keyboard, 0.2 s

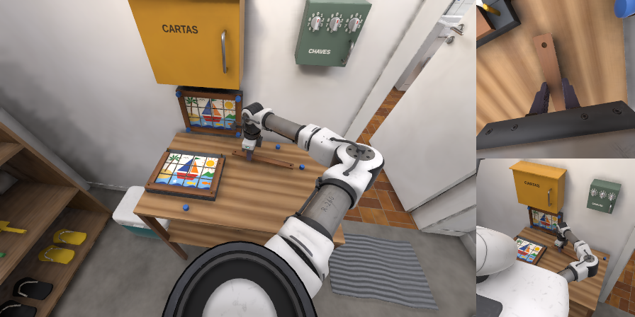R 54 605 541, 0 100 1, 31 -1 95, 25. Base. Camera 637, 0 76 65, 100 0 0

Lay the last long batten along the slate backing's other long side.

> a26 r23 s9 q1 x25
